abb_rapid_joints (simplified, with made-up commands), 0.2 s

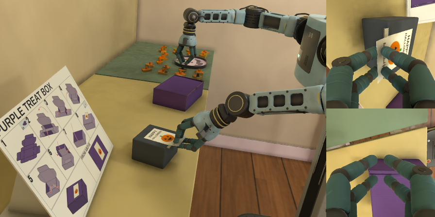R joints 92 49 -95 69 -88 86 35, 574 -347 992, 3 -1 -100, -97 25 -3, 9, tips 19 -12 131, 19 13 131, -19 13 131, -19 -13 131. L joints 50 90 -75 117 -124 25 30, 507 356 934, 68 -19 -71, 68 -19 71, 0, tips 19 8 131, 19 -8 130, -19 -7 131, -19 8 131. Torso joints 732. Base. Camera 463 1217 1406, 12 -91 -40, -98 -16 8
T_ROB_R: MoveAbsJ [92.3,49.1,-94.9,69.5,-88.4,86.1,34.6], v10, fine, tool0;
T_ROB_R: g_MoveTo 8.7;
T_ROB_R: Set_thumb [18.5,-12.3,131.0];
T_ROB_R: Set_index [18.6,12.7,131.3];
T_ROB_R: Set_middle [-18.6,12.9,131.3];
T_ROB_R: Set_ring [-18.6,-12.5,131.3];
T_ROB_L: MoveAbsJ [50.3,89.9,-74.8,116.7,-124.0,25.5,29.9], v10, fine, tool0;
T_ROB_L: g_MoveTo 0.0;
T_ROB_L: Set_thumb [18.7,7.5,130.8];
T_ROB_L: Set_index [18.6,-8.0,130.2];
T_ROB_L: Set_middle [-18.6,-7.3,130.6];
T_ROB_L: Set_ring [-18.6,8.0,130.9];
Set_torso [732.1];
Set_base [0.0,0.0,0.0];

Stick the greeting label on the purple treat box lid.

T_ROB_R: g_MoveTo 8.6;
T_ROB_R: Set_thumb [18.5,-12.2,131.4];
T_ROB_R: Set_index [18.6,12.5,131.3];
T_ROB_R: Set_middle [-18.6,12.7,131.4];
T_ROB_R: Set_ring [-18.6,-12.4,131.4];
T_ROB_L: MoveAbsJ [50.3,90.7,-74.8,117.2,-123.4,25.5,29.5], v20, fine, tool0;
T_ROB_L: Set_thumb [18.8,-6.6,123.5];
T_ROB_L: Set_index [18.6,10.5,120.3];
T_ROB_L: Set_middle [-18.6,13.1,119.8];
T_ROB_L: Set_ring [-18.6,-13.6,119.0];
Set_base [0.2,-0.2,0.0];
